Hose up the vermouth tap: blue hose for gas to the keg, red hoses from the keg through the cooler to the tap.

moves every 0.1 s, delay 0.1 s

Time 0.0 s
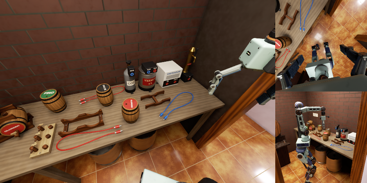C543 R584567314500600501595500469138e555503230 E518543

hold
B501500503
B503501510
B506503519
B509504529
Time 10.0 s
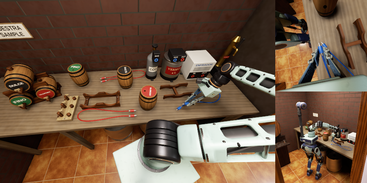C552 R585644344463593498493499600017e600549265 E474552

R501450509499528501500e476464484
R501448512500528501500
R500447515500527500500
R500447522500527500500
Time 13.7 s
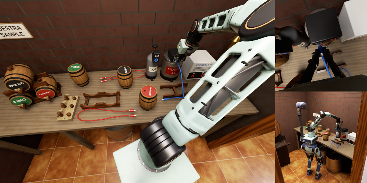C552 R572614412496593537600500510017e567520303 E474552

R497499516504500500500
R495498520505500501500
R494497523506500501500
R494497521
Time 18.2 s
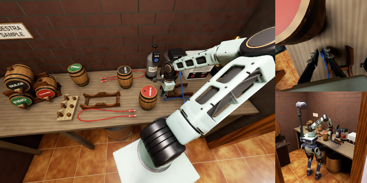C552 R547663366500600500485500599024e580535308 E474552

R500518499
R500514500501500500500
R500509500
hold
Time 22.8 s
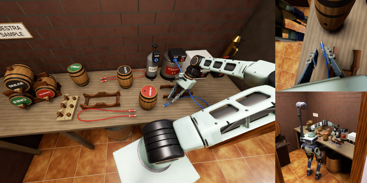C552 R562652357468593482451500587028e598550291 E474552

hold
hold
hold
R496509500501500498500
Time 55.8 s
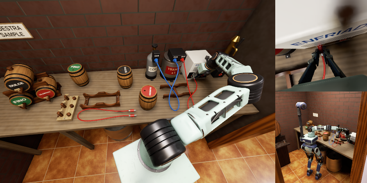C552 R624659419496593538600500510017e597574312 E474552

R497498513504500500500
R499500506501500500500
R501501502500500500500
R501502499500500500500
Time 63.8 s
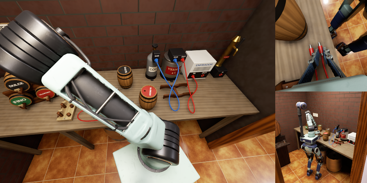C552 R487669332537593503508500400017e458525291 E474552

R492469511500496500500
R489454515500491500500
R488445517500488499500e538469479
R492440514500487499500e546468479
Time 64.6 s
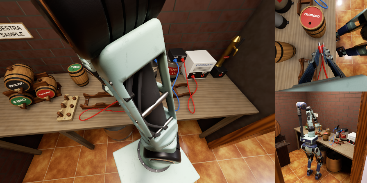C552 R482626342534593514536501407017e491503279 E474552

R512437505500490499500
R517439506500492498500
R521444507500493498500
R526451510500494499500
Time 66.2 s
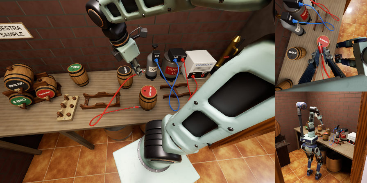C552 R500585349532592521555500416017e539500274 E474552

hold
hold
B499498500
B497494500
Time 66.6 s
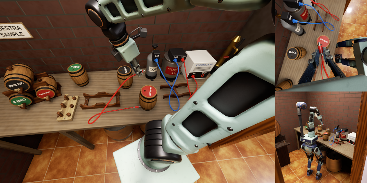C552 R500585349532592521555500416017e539500274 E474552

R501500500 B494490500
R501500500500500501500 B492487500
B490483500
B488479500
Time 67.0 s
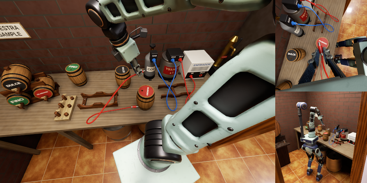C552 R500585349531593521555500416017e538500274 E474552

B487476500
B485473500
B483470500
B481467500
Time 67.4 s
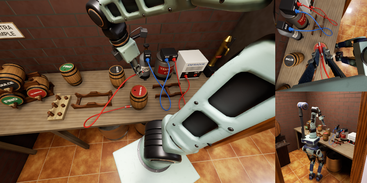C552 R500585349531593521555500416017e537500274 E474552

B481466500
B480465500
B480464500
B479463500
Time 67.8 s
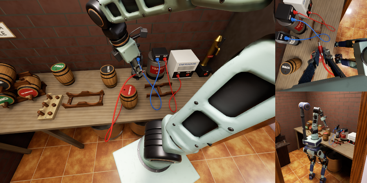C552 R500585349531593521555500416017e537500274 E474552

B478462500
B479462500
B479462500
B479463500
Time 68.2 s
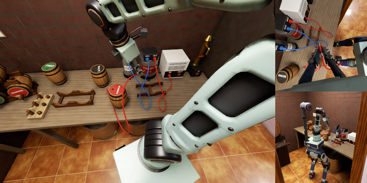C552 R500585349531593521555501416017e537500274 E474552

B480465500
B481466500
B482469500
B484471500
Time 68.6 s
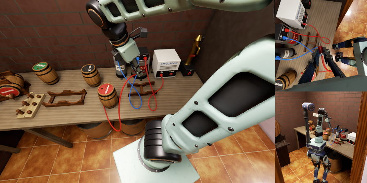C552 R500585349531593521555501416017e537500274 E474552

B485474500
B487477500
B489480500
B491484500
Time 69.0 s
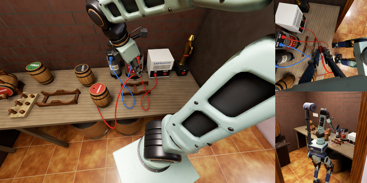C552 R500585349531593521555501416017e538500274 E474552

B493488500
B495491500
B497495500
hold
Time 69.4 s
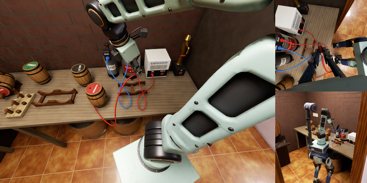C552 R500585349531593521555501416017e539500274 E474552

hold
hold
hold
hold
hold
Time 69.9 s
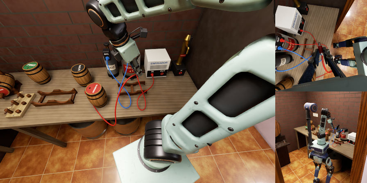C552 R500585349531593521555501416017e539500274 E474552

R512502507500499500500
R526505515500497500500
R536515524500496500500
R539526529500495500500e502501502
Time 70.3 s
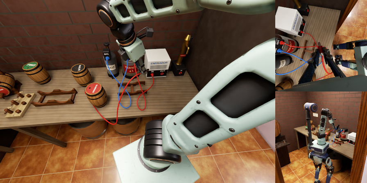C552 R507587354531593522557500418017e541501273 E474552

R538536531500493500500e494499506
R533539529501491500500e483496508
R524532522501492500500e479496508
R516524516501493500500
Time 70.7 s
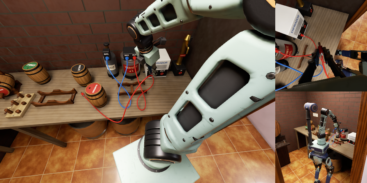C552 R523602366528593524565500424017e536500276 E474552

R511520512500494500500e463496505
R510519511500495500500e434497505
R510517514501494500500e423502509
R512519516501493500500e443507518
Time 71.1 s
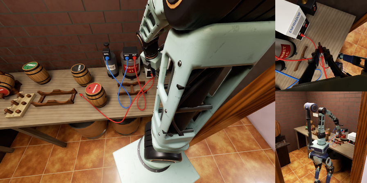C552 R528611372526593527571500430017e518498278 E474552

R514523517501492500500e467509525
R514524516501491500500e482508528
R513524516500490500500e491508530
R515528519500487501500e499510536
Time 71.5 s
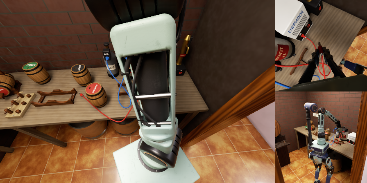C552 R534621379523592531579500439017e500502289 E474552

R517532523501485501500e510511540
R518533525501483501500e520512541
R517532526501482500500e528513540
R516531526501481500500e534514537
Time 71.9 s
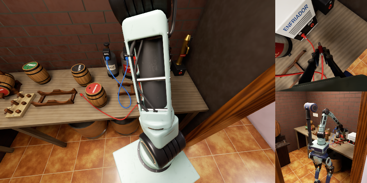C552 R542635389516593534591500458017e502507306 E474552

R516531528501480501500e540516536
R517532532501479501500e548521535
R518531534502479501500e551524532
R517528536502479501500e545527529
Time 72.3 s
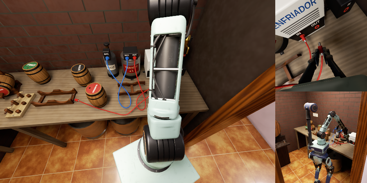C552 R550650401506593537599500485017e518516323 E474552

R516524536501481500500e537529527
R512515531501487500500e522523520
R507507522502493500500
R503501511
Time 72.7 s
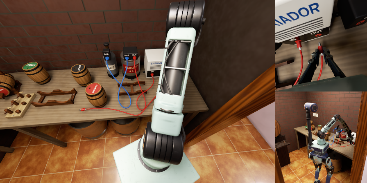C552 R557660414496592538600501508017e533528335 E474552

hold
R499499500
hold
hold
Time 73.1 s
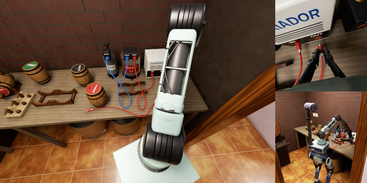C552 R557660416496592539600500509017e535529336 E474552

R500500503499499500500
R500500507
R500501509
R500500509499500499500
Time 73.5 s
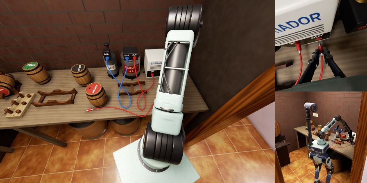C552 R557660418496592538600500510017e534530337 E474552

R500499509
R499500509
R499501509
R499500510
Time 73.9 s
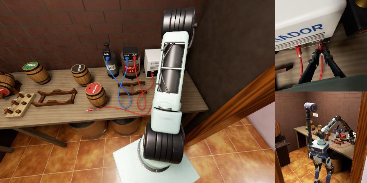C552 R557660422497593537600500510017e531533340 E474552

R497499513502500500500
R496498517504500500500
R495496519505499501500
R494495523506499501500
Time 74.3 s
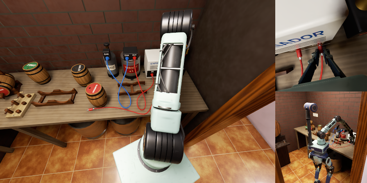C552 R557660425497592538600500509017e531534342 E474552

R494495522
R494495518
R496496512503499500500
R498498506501499500500
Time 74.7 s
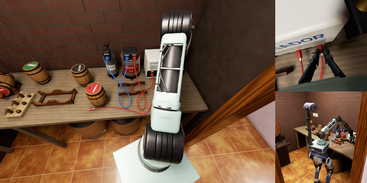C552 R557660426496592538600500510017e531535342 E474552

R499500501500499500500
R499501497500500500500
R499501497
hold
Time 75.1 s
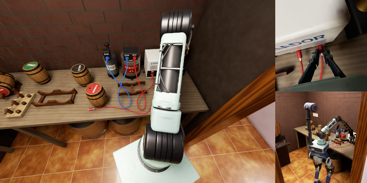C552 R557660425497593538600500509017e531535341 E474552

hold
R500500500500500500500
hold
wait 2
R500500499500500500511
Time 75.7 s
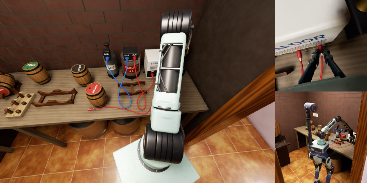C552 R557660425497593538600500509017e531535341 E474552

hold
hold
hold
R500495498
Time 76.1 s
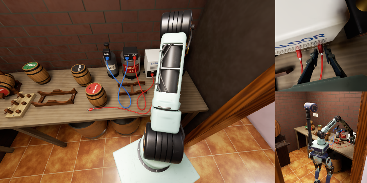C552 R557660425497593538600500509028e531535341 E474552

R500483491499499500500
R495472481499497500500
R483468470499493500500
R472471463498489500500
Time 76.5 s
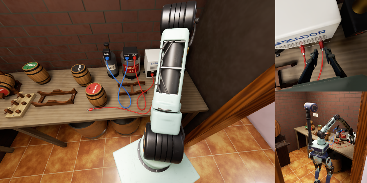C552 R555652419496593537599500513028e529529337 E474552

R465475461497486500500
R461479460497483500500
R458483460496481499500
R456486460496480499497
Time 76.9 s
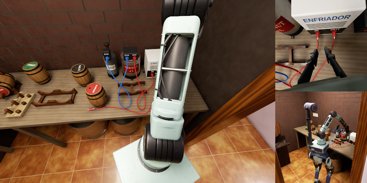C552 R540641402489594533594500534028e526515322 E474552

R454489461496479499500
R454491462496478499497
R453494463496477498500
R451498464497476498500
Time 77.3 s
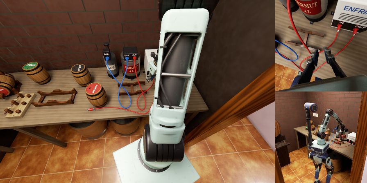C552 R520636385482596523579500561024e521507310 E474552

R450501465497477498500
R451503467497478498500
R451507468497478498497
R451510470498479498500
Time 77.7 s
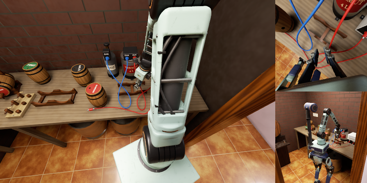C552 R499637370480597513553500585023e516504302 E474552

R450514472498480498500
R450517475498481498500e478505508
R450522477499483498500e475508512
R452525479499485498500
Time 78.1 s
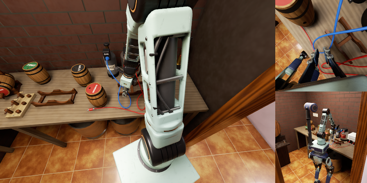C552 R476644358481598505526500597021e508505303 E474552

R458526483499488499500
R466525488500491499500
R476522492500494500500
R486516496
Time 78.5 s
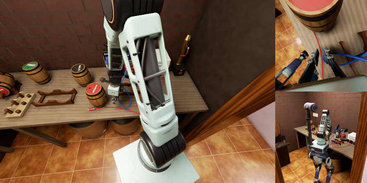C552 R459655351484599501509500600021e497511310 E474552

R494508499500499501500
R499502500
hold
hold
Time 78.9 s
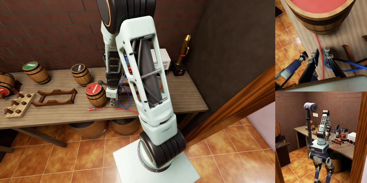C552 R457658351483599501507501600021e494513314 E474552

hold
hold
R500500501
hold
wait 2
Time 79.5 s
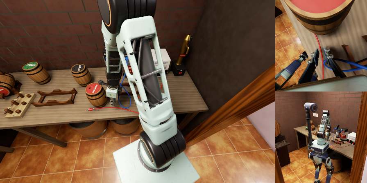C552 R457658351483599501507501600021e495513314 E474552

R499508498
R497516496
R496521497
R496520499
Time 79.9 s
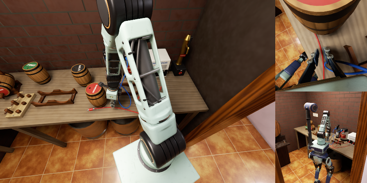C552 R456663350483599500507501600021e493515316 E474552

R497516500
R498512500501500500500
R499506500
R500502499
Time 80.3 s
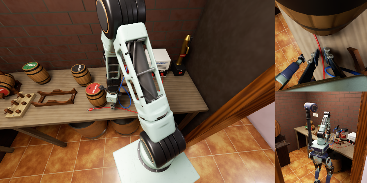C552 R455669350483599501507500600021e491520321 E474552

hold
R500501499500500500479
hold
hold
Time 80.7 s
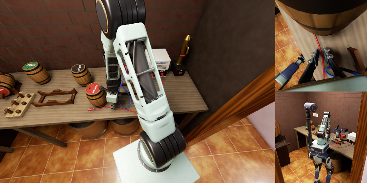C552 R455669350483599502507499600018e490520322 E474552

hold
hold
hold
hold
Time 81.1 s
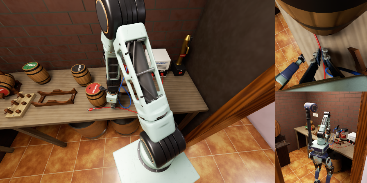C552 R455669350483599502507500600006e490520322 E474552

hold
R506491496500502500500
R514484491500503500500
R527483487500505500500
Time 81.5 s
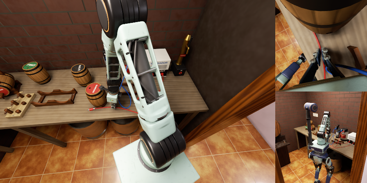C552 R457667349483599502509500600006e492519320 E474552

R538487485499507500500
R545494486499509500500
R545501489499509499500
R541508492500508499500
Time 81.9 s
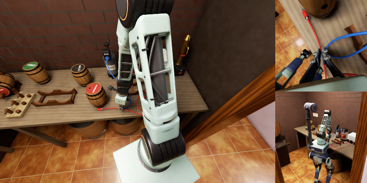C552 R474663343483598504520500598006e503512315 E474552

R536512494500506499500
R526513497500504500500
R516512500500503500516
R507508500
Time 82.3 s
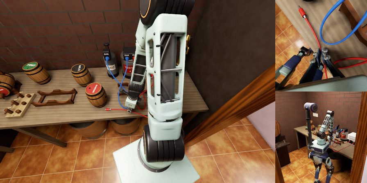C552 R487667341484599505529500596007e514513319 E474552

R502502500
hold
hold
hold
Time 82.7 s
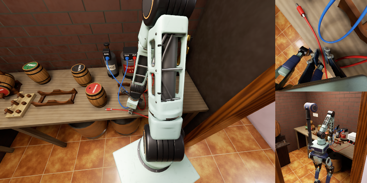C552 R489669341484599505529500596023e516514322 E474552

R500489501
R497477502500498501503
R483471506501495504500
R468472512502493507504
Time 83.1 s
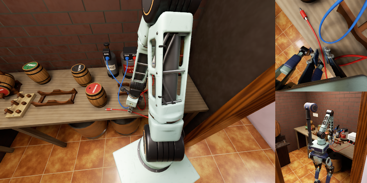C552 R487662342483598505527500596026e515511316 E474552

R459475514502490509500
R456479512501489511500
R457485509501491510500e506504507
R460492506501493508500e500505510
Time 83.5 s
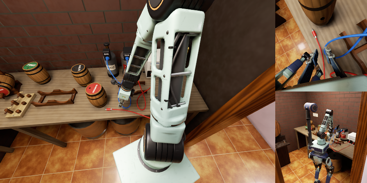C552 R470652347469595504514500599028e518508311 E474552

R468500502501495505500
R481505501500498503500
R490504501
hold
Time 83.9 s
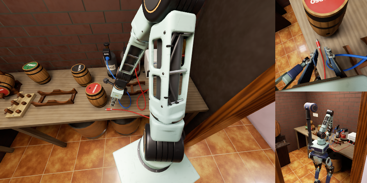C552 R458652348463593502507500600028e517510315 E474552

hold
hold
hold
R496508497500498500500
